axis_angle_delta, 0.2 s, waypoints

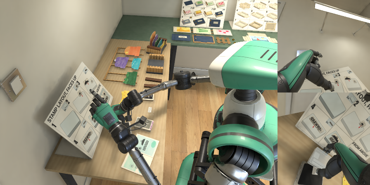R 618 108 44, 0 -1 -100, 95 31 0, 56, tips 16 12 124, 24 83 125, 6 83 125, -10 43 56, -22 42 51. L 637 179 284, 79 -56 -26, -38 -11 -92, 72, tips 15 12 123, 16 -106 123, 6 -43 74, -10 -40 66, -21 -39 60. Base. Camera 262 630 878, 28 -66 -70, -92 -39 0

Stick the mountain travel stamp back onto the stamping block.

right position: 0.0 0.0 0.0; gripper: 4.1; thumb: 0.4 3.8 -1.0; index: -0.2 -1.9 -0.3; middle: -0.1 -1.9 -0.5; ring: 0.0 0.0 0.0; little: 0.0 0.0 0.0
left position: 0.0 0.0 0.0; gripper: 7.1; thumb: 0.0 0.0 -0.1; middle: 0.0 0.0 0.0; ring: 0.0 0.1 -0.1; little: 0.0 0.0 0.0
